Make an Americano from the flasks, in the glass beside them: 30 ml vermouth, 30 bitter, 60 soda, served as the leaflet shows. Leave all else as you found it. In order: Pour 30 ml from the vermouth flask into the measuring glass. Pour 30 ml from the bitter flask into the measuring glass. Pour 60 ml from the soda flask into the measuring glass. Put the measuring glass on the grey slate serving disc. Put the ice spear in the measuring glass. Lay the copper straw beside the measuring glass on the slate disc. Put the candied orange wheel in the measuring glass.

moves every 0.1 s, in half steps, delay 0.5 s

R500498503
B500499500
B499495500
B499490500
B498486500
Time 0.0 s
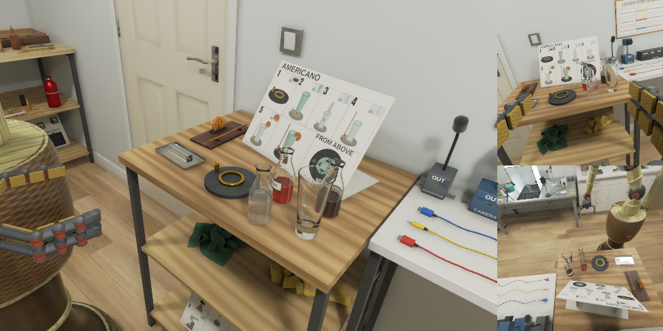C531 R443576358574507567566511425132e379474348

B497481500
B497476500
B496471500
B496468500
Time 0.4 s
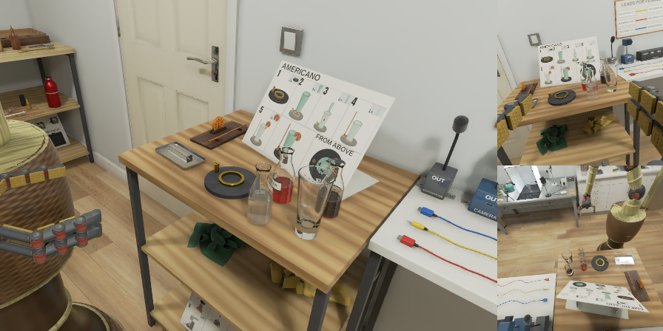C531 R444576357574507566566511425132e380474347

B495464500
B495460500
B494457500
B494455500
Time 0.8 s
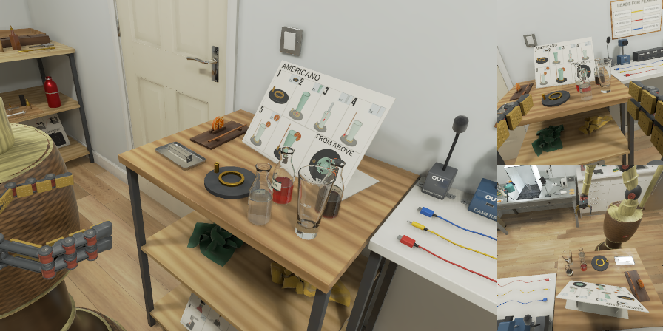C531 R451576350574507566566511425132e387474340

B493453500
B493451500
B493450500
B494449501
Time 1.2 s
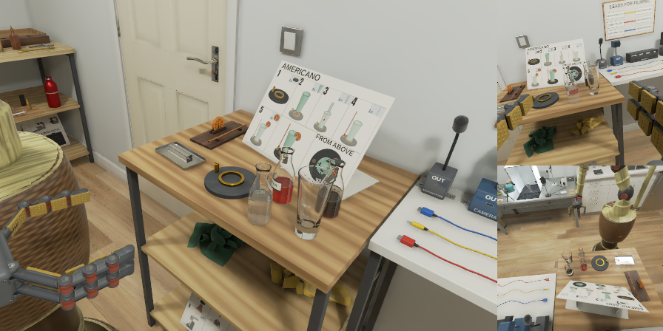C531 R464576336574507566566511425132e398474328

B493448501
B493449500
B493450500
B494451500
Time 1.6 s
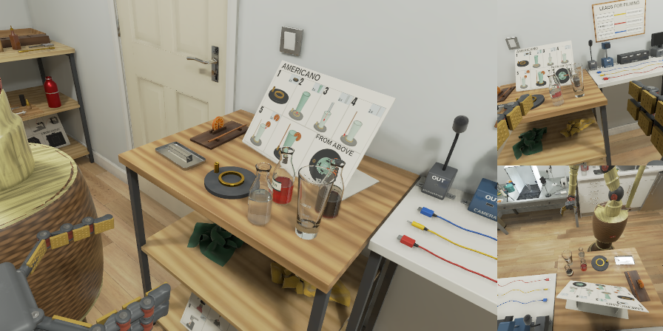C531 R478576321574507567566511425132e412474313

B494453500
B494455500
B494458500
B494461500
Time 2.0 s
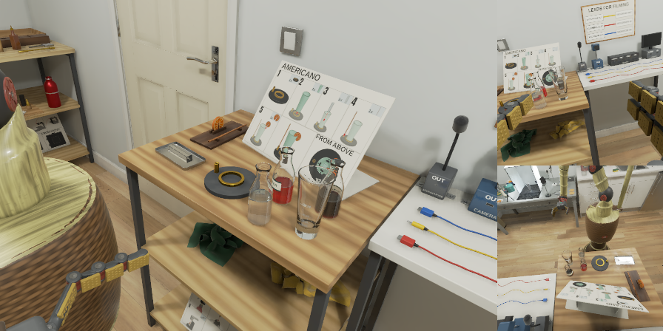C531 R492576308574507567566511426132e428474298

B495464500
B496468500
B496472500
B497476500
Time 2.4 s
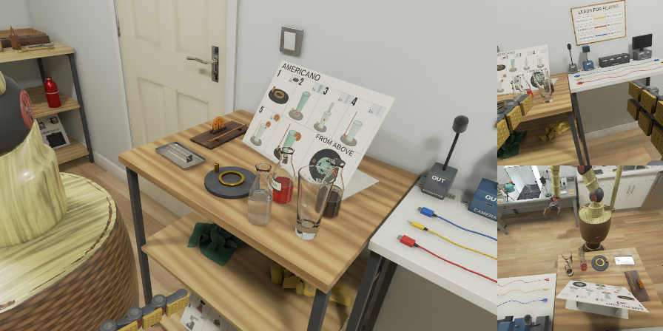C531 R505576294574507567566511426132e441474284

B497481500
B498486500
B499491500
B500496500
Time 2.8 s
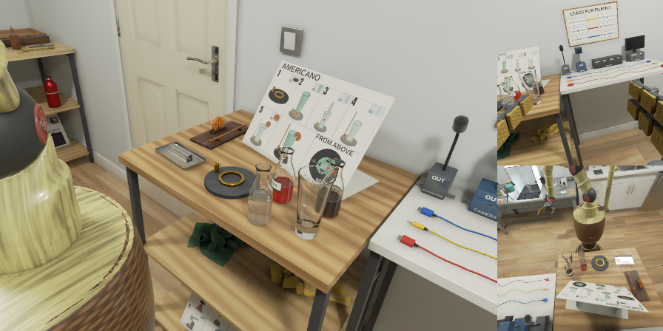C531 R515576284574507567566511426132e451474274

hold
hold
hold
hold
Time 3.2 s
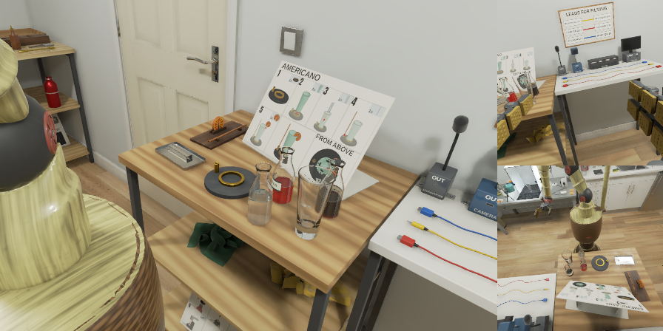C531 R519576279574507567566511426132e455474269

R509500513500496500460
R520502528497492500460
R538508549497486500460
R553512566496480498500
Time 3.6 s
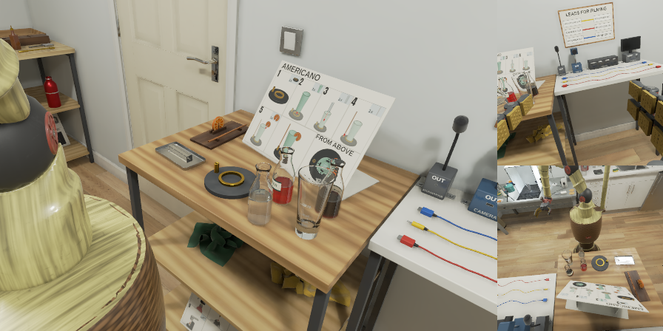C531 R519576279574507567566511426132e455474269

R562516579496476498460
R564518582494476499460
R561518584494474499461
R558518586496474498500
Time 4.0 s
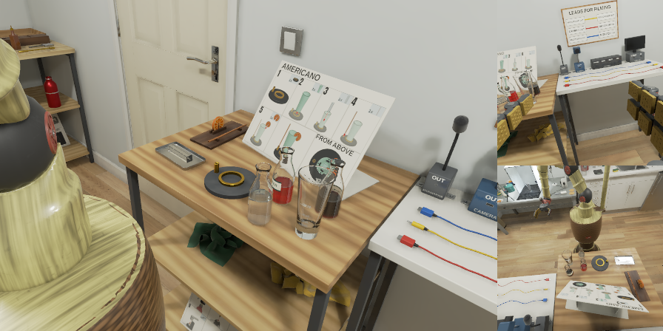C531 R524577284570508571570510429127e460475271

R556520588496474498500
R555520589493474497500
R553518590493472497500
R551518591493472497500
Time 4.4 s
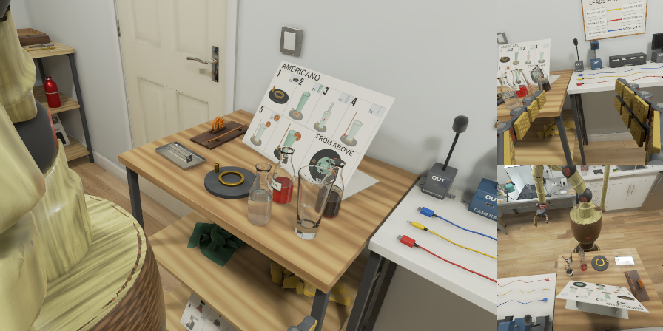C531 R539582303554510584584507446091e476478276

R549520591494472499500
R547520592496470498500
R543520593495470496500
R539522595493470497500
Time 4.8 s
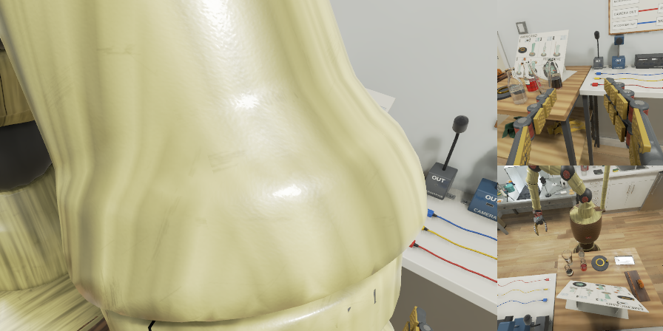C531 R549586320538512592592504462073e492482285

R537520595493470497500
R532520595495470496500
R528520596495468496500
R526522597495468496500
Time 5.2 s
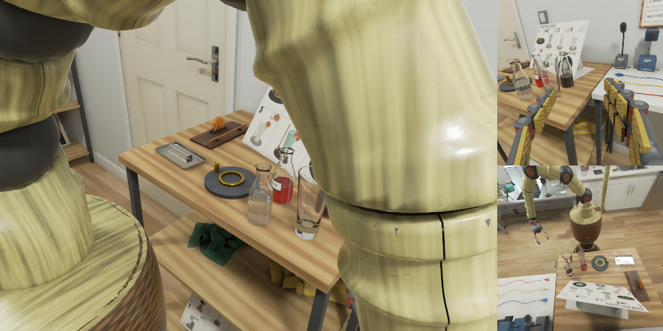C531 R560591339516515598599502483073e506488297

R523522597493468497500
R519524597493468497500
R515522598493468497500
R508522600495468496500
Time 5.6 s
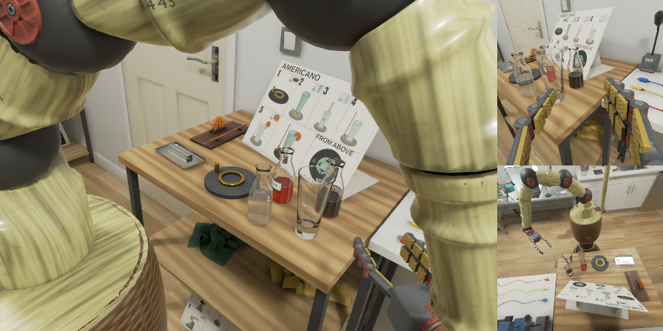C531 R568596362490520598599500510073e519495311

R506522600495466496500
R501524600495466496500
R496522597493468497500
R490520589495472496500
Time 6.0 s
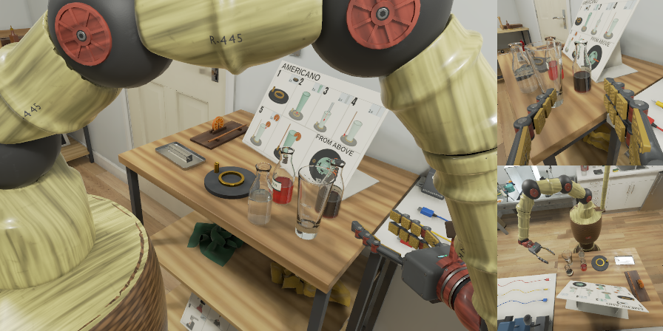C531 R573602383467525591594500534073e528503328

R490512564496480498500
R492506540499488498500
R496500515499494498500
hold
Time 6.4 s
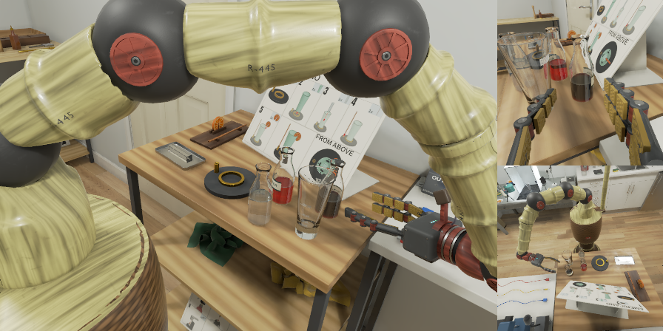C531 R573607402448529580584500555073e534514345

hold
hold
hold
hold
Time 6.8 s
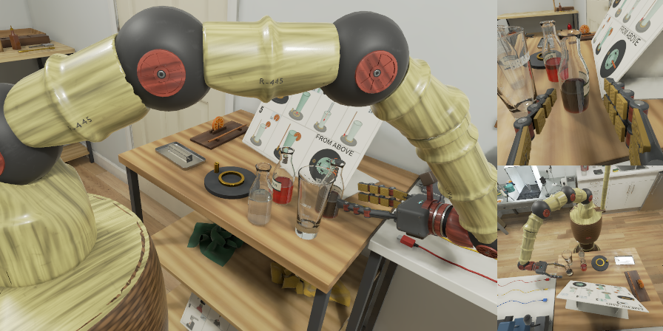C531 R572610412439531573577500564073e535519354

R496494501
R494494499
R494494499
hold
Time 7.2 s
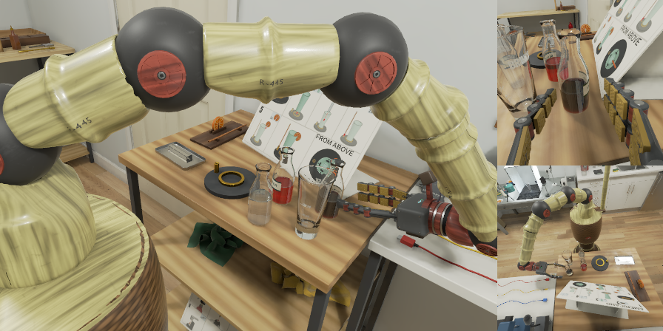C531 R572610412439531573577500564073e535519354

hold
hold
R490496503
R480498507
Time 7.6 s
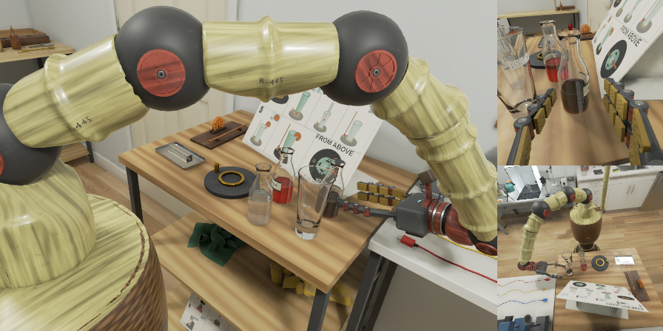C531 R572609412439531573577500564073e535518354

R469500515
R464502521
R464506529
R468508531
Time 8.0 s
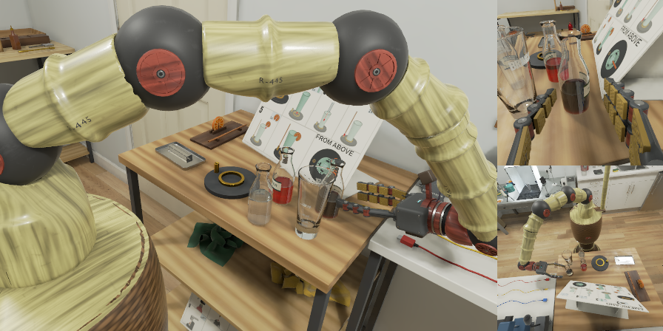C531 R571610412439531573577500564073e535518354

R472508530
R474508526
R480504520
R485502511
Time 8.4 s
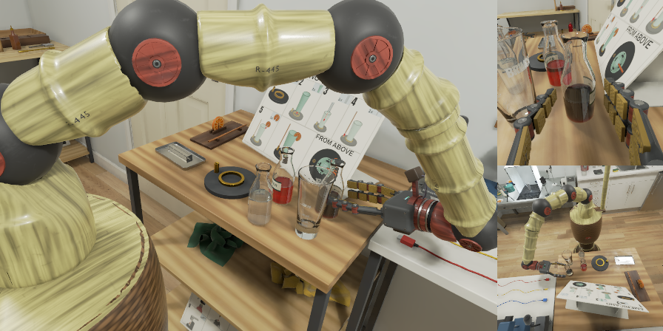C531 R564611418439531573577500564073e533515357

R492498503
hold
hold
hold
